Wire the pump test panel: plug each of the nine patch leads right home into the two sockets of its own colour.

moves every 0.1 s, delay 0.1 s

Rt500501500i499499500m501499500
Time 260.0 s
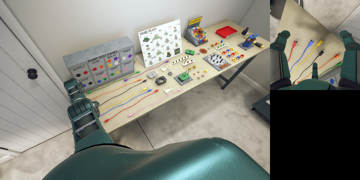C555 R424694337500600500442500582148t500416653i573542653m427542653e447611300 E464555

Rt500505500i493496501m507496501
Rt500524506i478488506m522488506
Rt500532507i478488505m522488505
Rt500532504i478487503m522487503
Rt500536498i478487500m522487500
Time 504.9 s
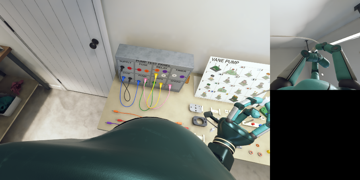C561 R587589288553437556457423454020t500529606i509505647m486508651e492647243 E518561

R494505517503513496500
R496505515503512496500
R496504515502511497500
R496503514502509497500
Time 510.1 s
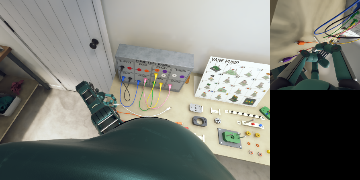C561 R460701335576565494564424494020t500529606i509505647m486508651e465627288 E518561

R493514509502510515500
R495511506502507511500
R498505503501504506500
hold
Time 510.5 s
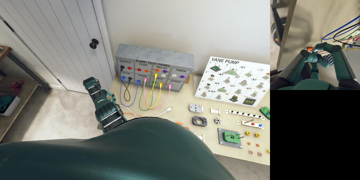C561 R457706338560578486577438483020t500529606i509505647m486508651e468627291 E518561

hold
hold
R499507501501501503500
R498513502502503505500
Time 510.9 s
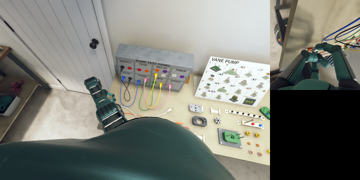C561 R457707338559580486577439482020t500529606i509505647m486508651e469627291 E518561

R499514502
R499511502501501502500
R499508501
R499505500
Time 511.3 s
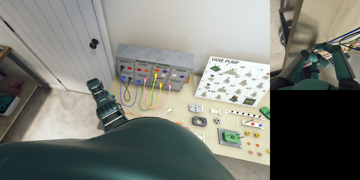C561 R456712339555582485580443478020t500529606i509505647m486508651e469626292 E518561

hold
R500501500
hold
hold
